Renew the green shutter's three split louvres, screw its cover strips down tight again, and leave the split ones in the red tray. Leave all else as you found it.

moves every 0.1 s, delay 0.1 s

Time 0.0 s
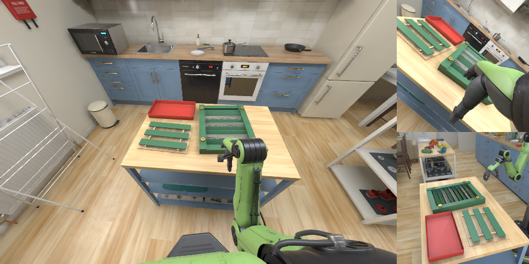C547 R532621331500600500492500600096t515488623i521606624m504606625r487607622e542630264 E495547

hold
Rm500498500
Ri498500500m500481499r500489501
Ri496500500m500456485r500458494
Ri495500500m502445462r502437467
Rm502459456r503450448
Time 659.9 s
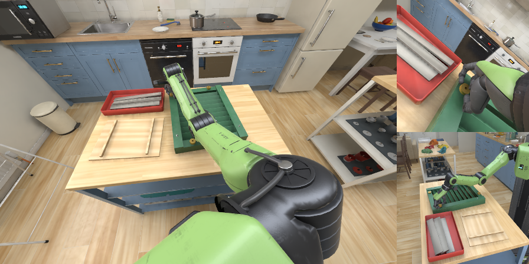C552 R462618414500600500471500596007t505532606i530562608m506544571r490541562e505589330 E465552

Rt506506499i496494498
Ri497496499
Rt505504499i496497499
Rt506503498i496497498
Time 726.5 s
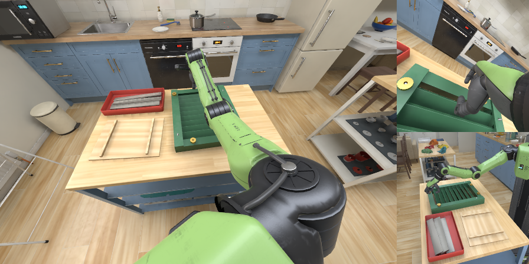C552 R500608429502600498504502600023t517520606i516573608m506544574r490540566e522580339 E465552

R550497517501512501500
R545496515501511501500
R534497511502508501500
R522498506501505500500
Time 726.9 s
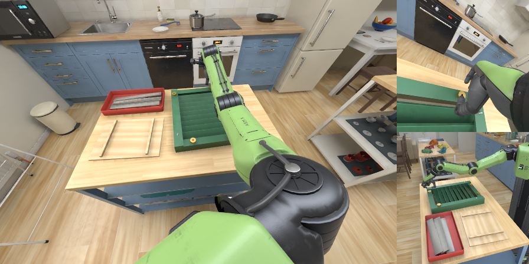C552 R518606436500600499520501598023t517520606i516573608m506544574r490540566e529574342 E465552

R511499502
hold
hold
hold
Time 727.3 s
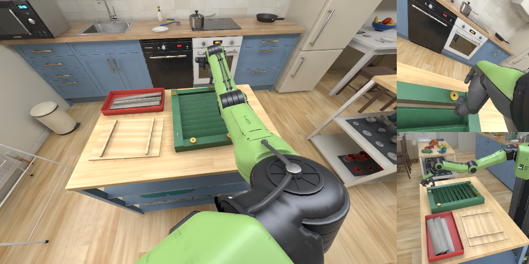C552 R521606437500600499521500598023t517520606i516573608m506544574r490540566e531573342 E465552

R499511499501501500500
R498522499
R498528499
R499526500
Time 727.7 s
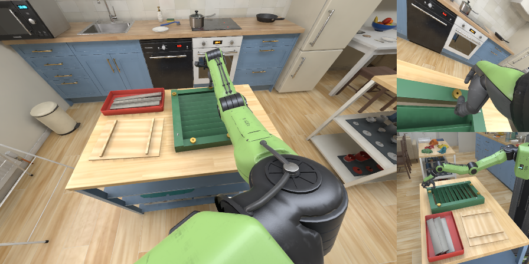C552 R521613436500600500522500598023t517520606i516573608m506544574r490540566e531577341 E465552

R499521500
R499515499
R500508499
hold
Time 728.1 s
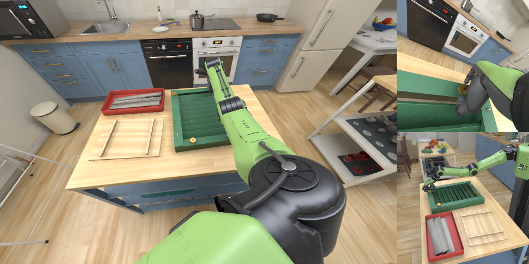C552 R521620436500600500522500598023t517520606i516573608m506544574r490540566e531579340 E465552

hold
Rt500504500i500496500
Rt501505500i501495500
Ri501495500
Rt500503500i500495500
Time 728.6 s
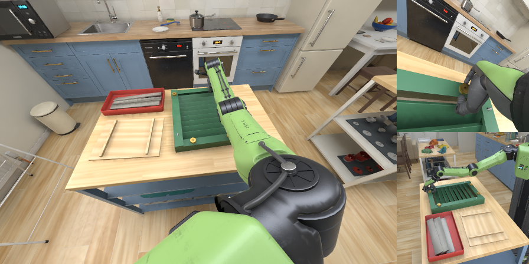C552 R521620436500600500522500597018t517524606i517569608m506544574r490540566e531579340 E465552

Ri500495500
Rt500502500i500495500
Rt501502500i501495500
Rt501503500i500499500
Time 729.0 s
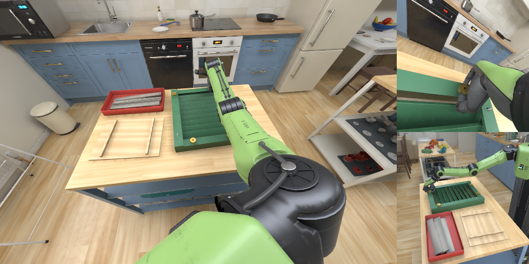C552 R521620436500600500522500597012t517527606i518564608m506544574r490540566e531579340 E465552

R499500500t500501499i500498499
Rt500503498i501496498m500500497r500501498
Rt500505498i501494497r500500497
R500496500m500500497r500500497
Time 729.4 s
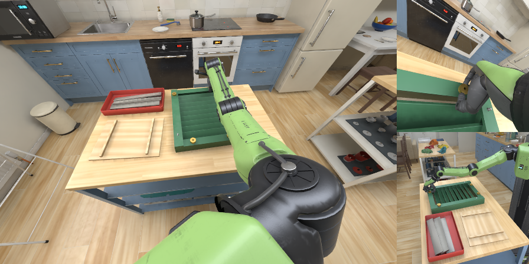C552 R521620436500600500522500598011t517528606i518563608m506544573r490540565e531579340 E465552

R500491500t500505498i501493497m500500497r500500497
R500486500m500500497r500500497
R504485500500501500500t500505498m500500497r500500497
R523486500501508501500m500500497r500500497
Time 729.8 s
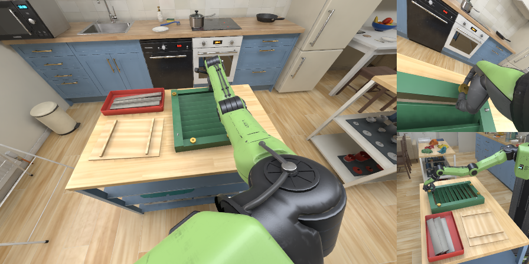C552 R521616436500600500522499597010t517529606i518563608m506544569r490540561e531577341 E465552

R541489498502515501500
R545493490501517501500m500500497r500501497
R534496483499515500500
R519498481498511499500m500500497
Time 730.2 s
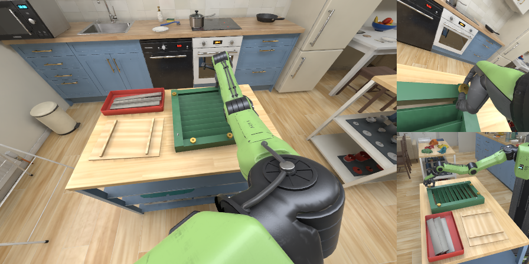C552 R535612434499600502541499591009t517529606i518563608m506544565r490541557e540581339 E465552

R509499484498507499500m500501498r500501499
R504500490499504500500
hold
R500500499
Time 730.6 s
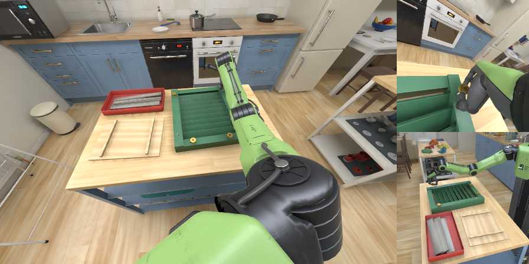C552 R539612429500600500549500587010t517529606i518563608m506545563r490542556e543584337 E465552

hold
hold
R500504499
R500508499500500500500
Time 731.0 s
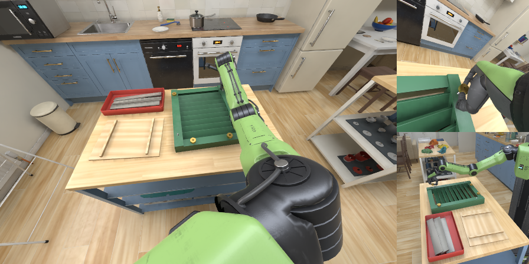C552 R539613429500600500549500587010t517529606i518563608m506545563r490542556e543584337 E465552

R500509499
R500506500
R500504500
R500504500
